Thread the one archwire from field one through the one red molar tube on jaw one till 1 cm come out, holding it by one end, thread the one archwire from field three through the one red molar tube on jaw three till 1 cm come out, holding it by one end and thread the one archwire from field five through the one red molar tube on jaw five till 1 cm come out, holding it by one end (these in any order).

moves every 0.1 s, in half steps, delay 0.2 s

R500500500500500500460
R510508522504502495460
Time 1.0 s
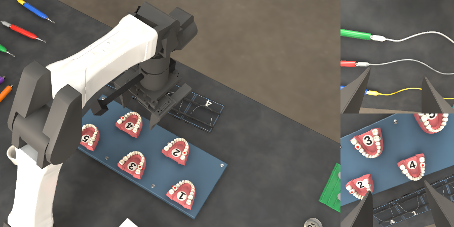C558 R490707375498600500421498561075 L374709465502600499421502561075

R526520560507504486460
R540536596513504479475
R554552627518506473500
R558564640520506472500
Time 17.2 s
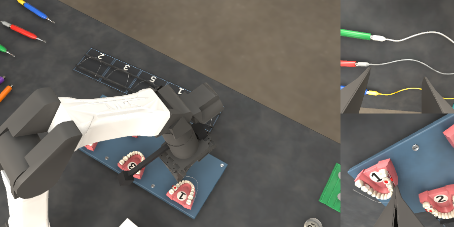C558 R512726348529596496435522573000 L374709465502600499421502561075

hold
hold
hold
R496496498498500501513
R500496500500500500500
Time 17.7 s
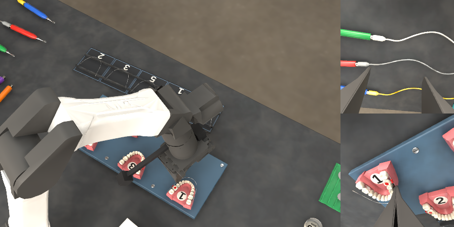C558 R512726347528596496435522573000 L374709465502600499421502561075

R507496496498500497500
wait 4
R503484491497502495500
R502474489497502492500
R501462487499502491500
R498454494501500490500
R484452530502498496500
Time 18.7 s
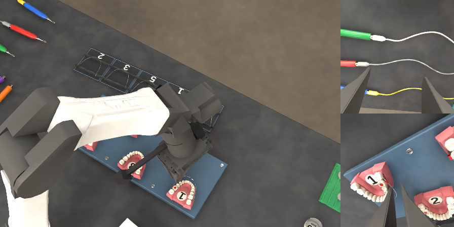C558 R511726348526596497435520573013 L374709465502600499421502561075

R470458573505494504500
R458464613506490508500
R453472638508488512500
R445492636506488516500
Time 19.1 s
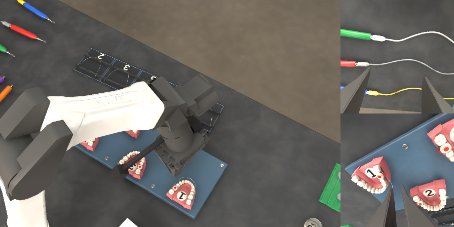C558 R509721352528596499433520572013 L374709465502600499421502561075

R438506626502490518500
R434512617501490519500
R437514615502490518500
R442516611501492516500
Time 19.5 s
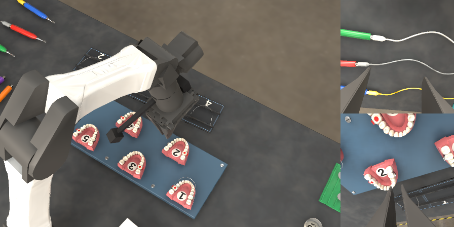C558 R504718373526596506426515566013 L374709465502600499421502561075

R447520603503492515500
R449522600502494513500
R449524592502494513500
R451526588500494514500
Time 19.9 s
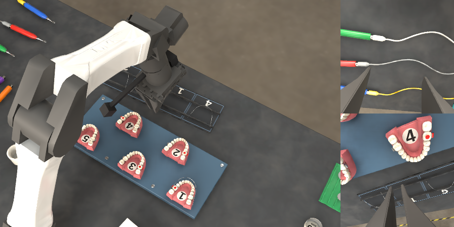C558 R497719390521597510421511561013 L374709465502600499421502561075

R454528582499494513500
R459530571499496513500
R462532562498496511500
R465532552
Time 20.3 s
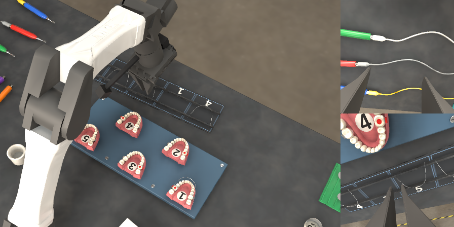C558 R492721404518597514418507557013 L374709465502600499421502561075

R467532548497498509500
R469532540
R472532533
R474532522497500507500
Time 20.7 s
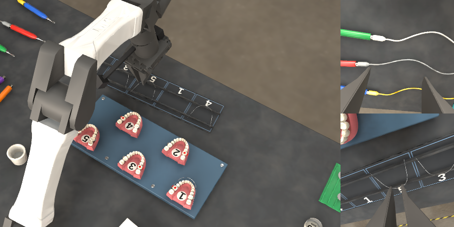C558 R489724412516598515417505556013 L374709465502600499421502561075

R477530516
R481526511
hold
R487524509
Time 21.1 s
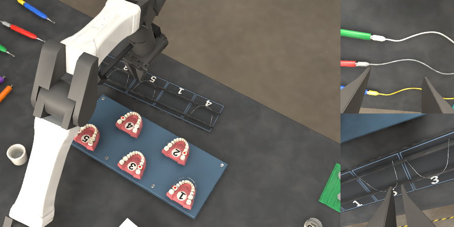C558 R488727415515598515417504555013 L374709465502600499421502561075

hold
hold
hold
hold
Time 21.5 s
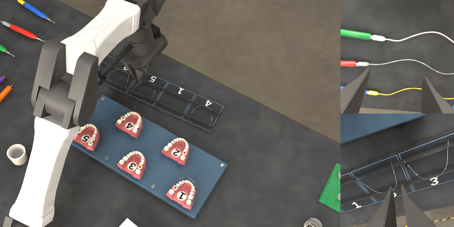C558 R487727415515598514417504555013 L374709465502600499421502561075

R494526509499498506500
R498534508498496504500
R499540510
R501544509498496504500
R499544510498496504500
R499540510
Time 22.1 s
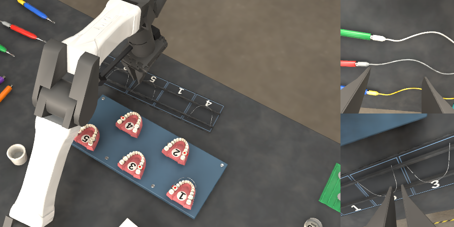C558 R487729415514598513417504555013 L374709465502600499421502561075

R498538508499496506500
R498534508
hold
hold
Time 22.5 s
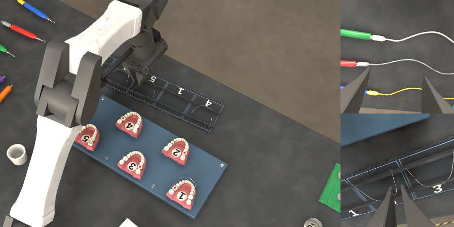C558 R487731415513598512417504555013 L374709465502600499421502561075

R498526508499496503500
hold
hold
R500524507499496503487
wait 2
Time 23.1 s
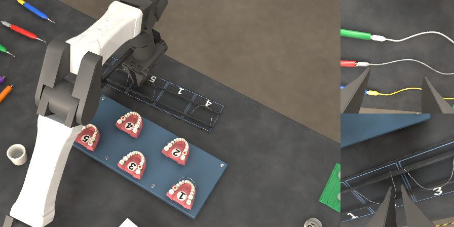C558 R487732415513598512416504555013 L374709465502600499421502561075

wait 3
R501484509506498498500
R500446507510500493500
R484420484508504490500
R465402459503508486500
R447394439501512480500
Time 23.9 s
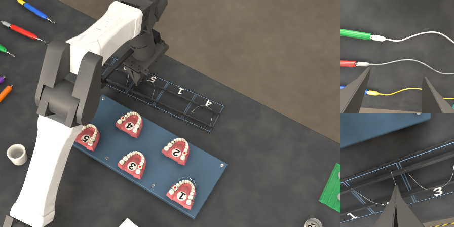C558 R487732415513598512416504555000 L374709465502600499421502561075

R434404431500516476500
R426434422499518474500
R429464415498520475500
R436486415498522475500
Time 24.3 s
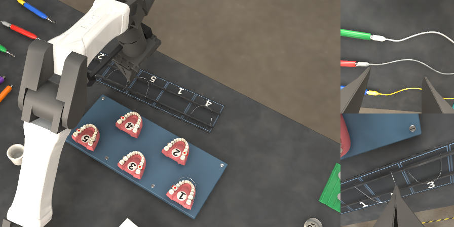C558 R482721409519597513418508557000 L374709465502600499421502561075

R445492426500522476500
R453496440505520475500
R462496454507518478500
R469500465509516482500
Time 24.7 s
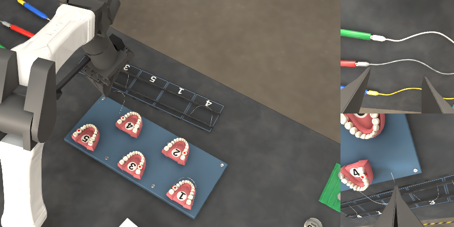C558 R469719393528596505423520561000 L374709465502600499421502561075

R476502475
R486500486
R491498494510508491500
hold
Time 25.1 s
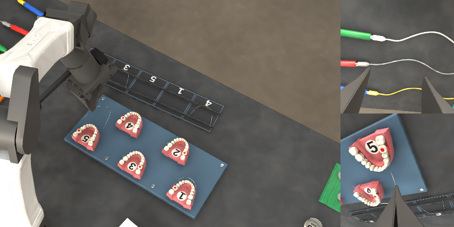C558 R463720387533594502427524564000 L374709465502600499421502561075

hold
R500490507
hold
hold
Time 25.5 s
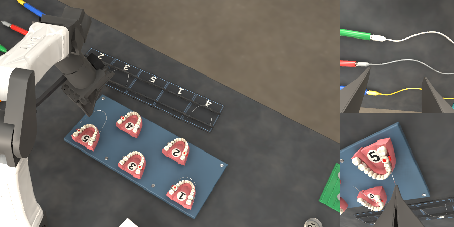C558 R462721385535594502429525566000 L374709465502600499421502561075

hold
R499498503508500502500
R498506501509498506500
R497512499510498508500
R493512500511498509500
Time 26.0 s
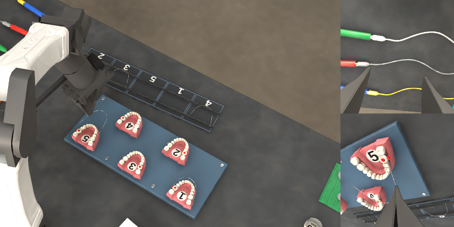C558 R462722385535593502430525566000 L374709465502600499421502561075

R495508503
R497500507
R500496507
hold
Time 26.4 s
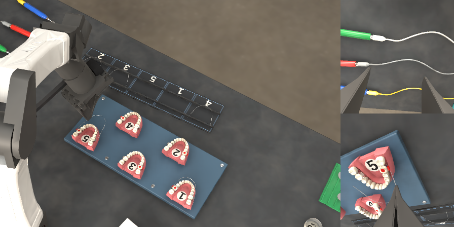C558 R462725384533594503429523566000 L374709465502600499421502561075

hold
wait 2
R502484503507496500500
R502480503506494498500
R502486503502494499500
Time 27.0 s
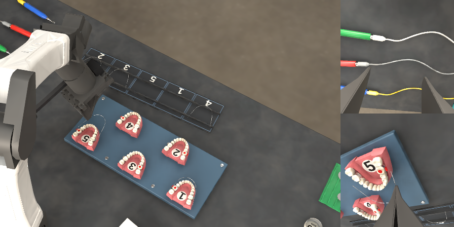C558 R461725385532595504429521567000 L374709465502600499421502561075

R501494502499494498500
R500498500
hold
R503498501
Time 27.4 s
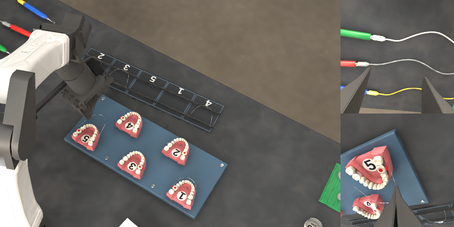C558 R461725385533594505428522566000 L374709465502600499421502561075

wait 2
R501510497496496501500
R501516497491496501500
R501510497496494501500
R502500499497496499500
R501496502500496500500
hold
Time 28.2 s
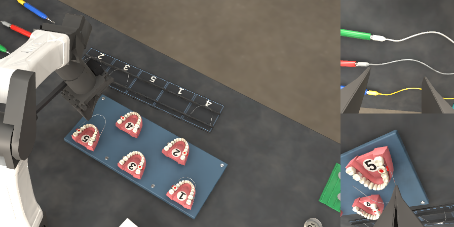C558 R461725385532595504427522565000 L374709465502600499421502561075

hold
hold
hold
R501486504506500498500
R498478508511504498500
R500486507507504500500
R498496504504504499500
R499498503502504499500
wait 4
R502484506506498498500
R503474508508496497500
R502482506504494499500
R501494504502496499500
R501496504500496500500
hold
hold
hold
R501496504
hold
hold
R498496494497498499500
R498496487493500500500
R496496483
R497496481491500501500
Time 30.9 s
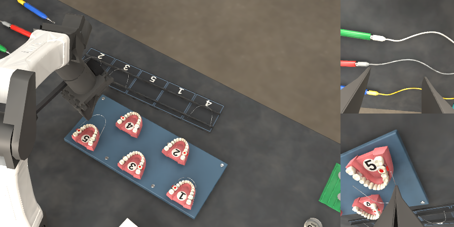C558 R461725385532594504427522565000 L374709465502600499421502561075

R493496483492500503500
R488498486494500506500
hold
hold
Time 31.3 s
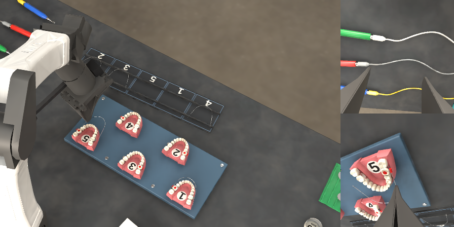C558 R461725383532595502427523564000 L374709465502600499421502561075

R490498492
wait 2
R488502486494502506500
R484506480493504507500
R480506477492504510500
R479506476491504511500
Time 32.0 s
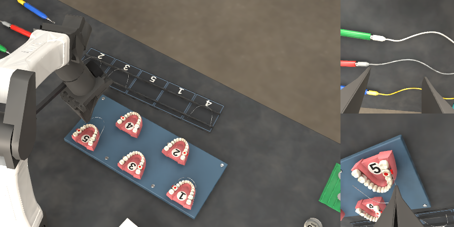C558 R461725383531595501427523564000 L374709465502600499421502561075

R479506473491504511500
R478506471491504511500
R479506473491504511500
R479506473
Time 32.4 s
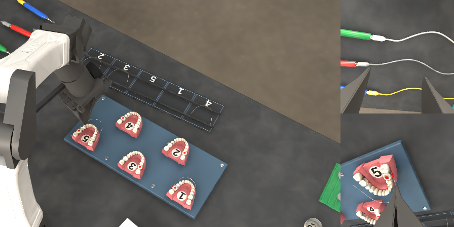C558 R459725382529596500427522564000 L374709465502600499421502561075

R483504475491504508500
R485504478
hold
hold
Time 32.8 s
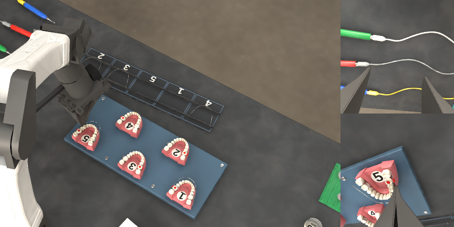C558 R458726380527596498426522564000 L374709465502600499421502561075

hold
hold
R496502505503502501500
R501498519509500499500
R502498521
R502498518
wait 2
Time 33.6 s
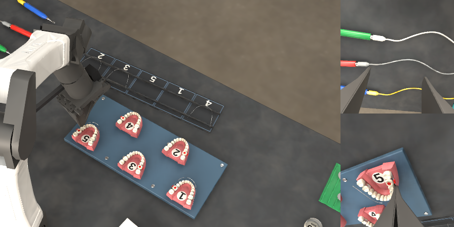C558 R458726380526596498426522564000 L374709465502600499421502561075

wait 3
R501498509504500499513
R501496504502500499500
R499496503
hold
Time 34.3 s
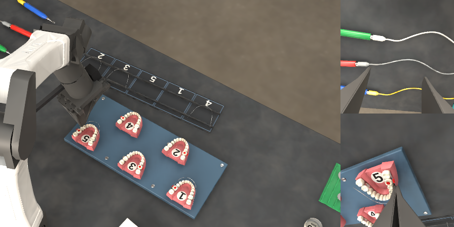C558 R458726381525597499426520565010 L374709465502600499421502561075

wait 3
R507484493499500496500
R508474490501500494500
R507464488504500492500
R509456492506500494500
R519452514504490499500
R531458539501478509500
R543466567501466512500
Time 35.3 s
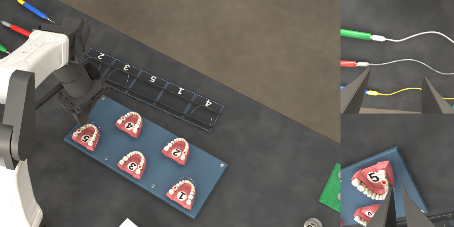C558 R457725381525597501426519565013 L374709465502600499421502561075

R554480584501458516500
R552502578498452516500
R547512567494448516500
R545514564496448515500
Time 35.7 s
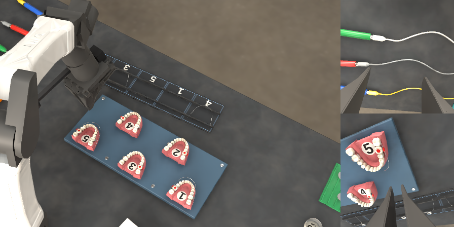C558 R463718390524597507421515559013 L374709465502600499421502561075

R544514565498450516500
R542518563500452514500
R541524557499456513500
R539530554497458514500
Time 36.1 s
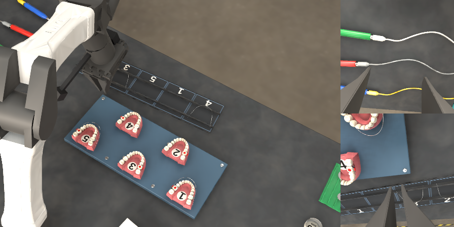C558 R470719401517598512410511542013 L374709465502600499421502561075

R533536550496462512500
R530538545496466512500
R525540537497472509500
R522538529497476509500
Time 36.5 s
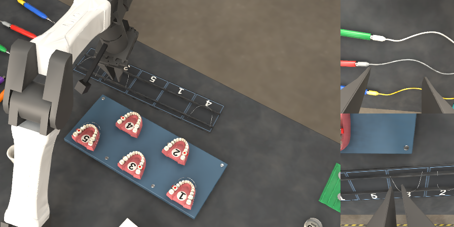C558 R476721411512598517404507526013 L374709465502600499421502561075

R518538524
R518536527500486507500
R516534528502490503500
R513530520502492503500
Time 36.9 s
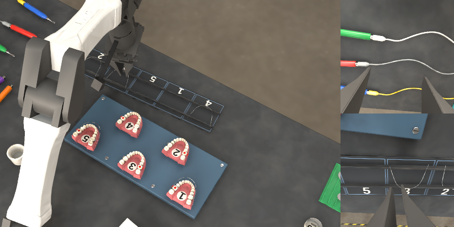C558 R480725417508598519401505515013 L374709465502600499421502561075

R511524517
hold
hold
hold
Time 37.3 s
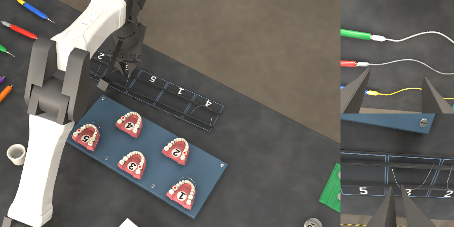C558 R481728419506598519401504512013 L374709465502600499421502561075

hold
R507526507499500498500
R507534503495500496500
R507542503493502497500
R506548501492502498500
R507546500492502498500
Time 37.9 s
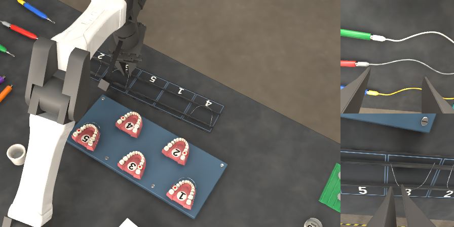C558 R481728420506598519401504511013 L374709465502600499421502561075

R507538503
R508528504
hold
hold
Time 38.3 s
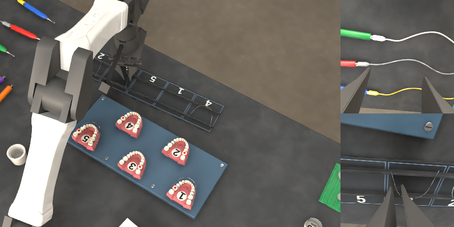C558 R481732419506599515401504511013 L374709465502600499421502561075

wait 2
R508470512508500494500
R507436514516500494500
R506454513509500496500
R503482508503500498500
R502490506502500499500
R499496503
R501498502
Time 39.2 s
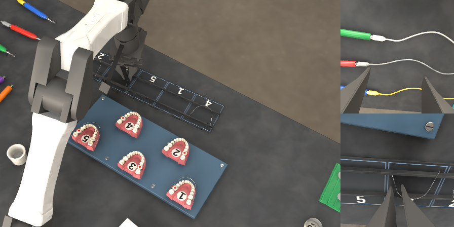C558 R481731420506598516401504511013 L374709465502600499421502561075

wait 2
R497522495492500503500
R496540491488500503500
R496528493492500503500
R496510498496500501500
R497496499500500500500
hold
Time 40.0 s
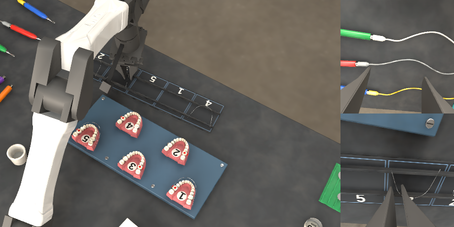C558 R481733420506599515401504511013 L374709465502600499421502561075

hold
hold
hold
R501470504506500498500
R500452507509500496500
R499470506506500498500
R498490501500500500500
R497496499
R497498499
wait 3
R498468504506500498500
R497448507512500497500
R498468504506500498500
R496492501500500500500
R494502499
hold
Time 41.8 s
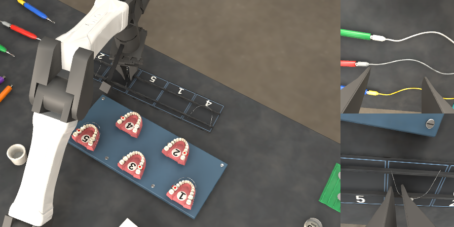C558 R481732420506599516401504511013 L374709465502600499421502561075

hold
hold
hold
R494502499498500501487
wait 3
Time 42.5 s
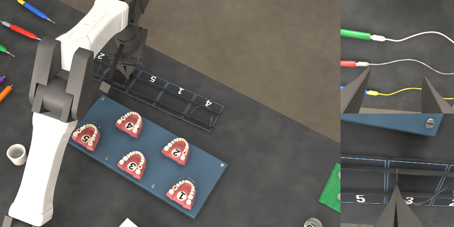C558 R481732420506599516401504511000 L374709465502600499421502561075

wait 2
R497476502504500499500
R498452501511500498500
R502434474508500502500
R508418444509498506500
R519412420511496509500
R531418407517496510500
R542434397519496511500
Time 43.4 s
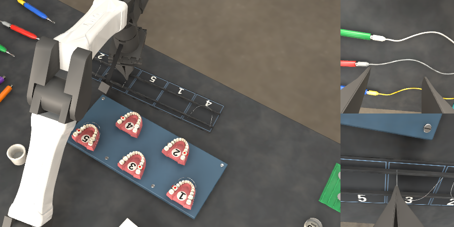C558 R481729418506599516401504511000 L374709465502600499421502561075

R542454397519494511500
R538468402519492511500
R532476408519490511500
R533480413521490510500
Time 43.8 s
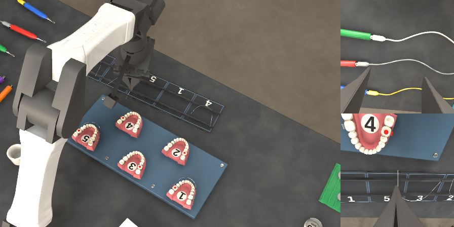C558 R486720401501598519401498513000 L374709465502600499421502561075

R531482417520488508500
R530486422519488507500
R527488429518488505500
R522494437516488506500
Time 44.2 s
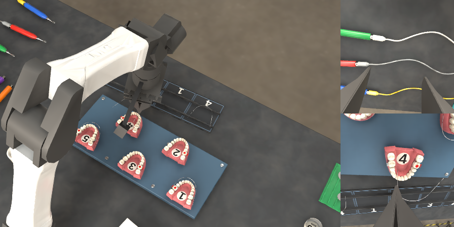C558 R491719385494597523401491513000 L374709465502600499421502561075

R519498439
R516500448514490503500
R514500457
R511498466
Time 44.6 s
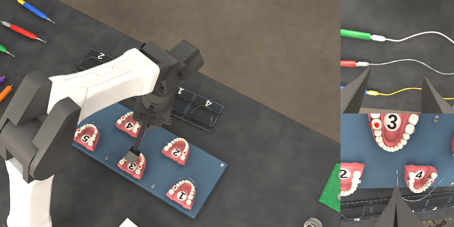C558 R495720373490596526401487511000 L374709465502600499421502561075

R512496475
R510496483
R509494492
R508494497
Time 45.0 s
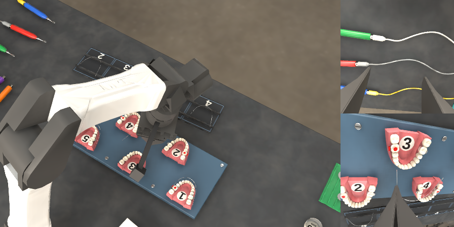C558 R496721366487596527402485509000 L374709465502600499421502561075

hold
R504490502509498496500
R504490502
hold
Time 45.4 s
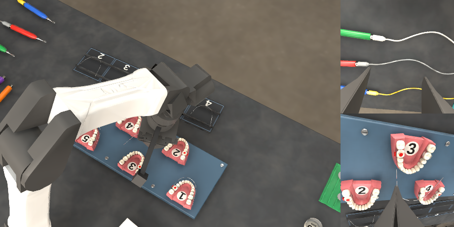C558 R497722365487595527402485508000 L374709465502600499421502561075

hold
R506498498504502492500
R508506494501506487500
R506510491500508486500
R508512490502508484500
R510508493
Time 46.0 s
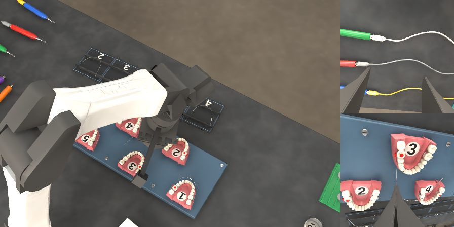C558 R496723365487595528401485508000 L374709465502600499421502561075

R513502498503506486500
hold
R512494504
hold
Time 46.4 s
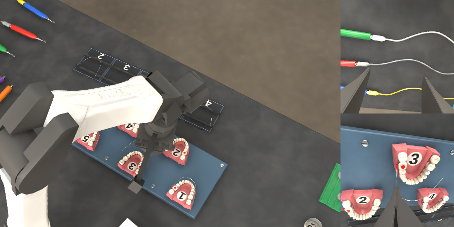C558 R496726363490596527401487510000 L374709465502600499421502561075

hold
hold
R499508498497506502500
R493520500494508509500
R494512502494508506500
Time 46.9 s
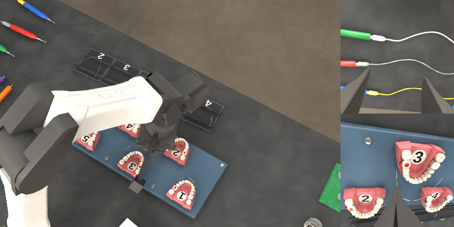C558 R497726364492596527401489510000 L374709465502600499421502561075

R495502503499508503500
R498494504
hold
hold
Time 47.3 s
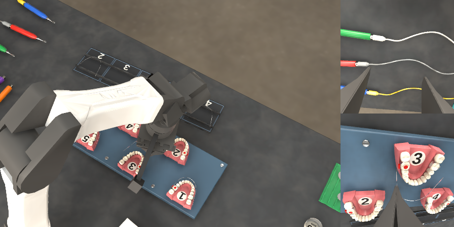C558 R496727364491596527402488512000 L374709465502600499421502561075

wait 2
R502478506504502495500
R504468509507502493500
R503478508504502495500
R499490506502502499500
R498496504
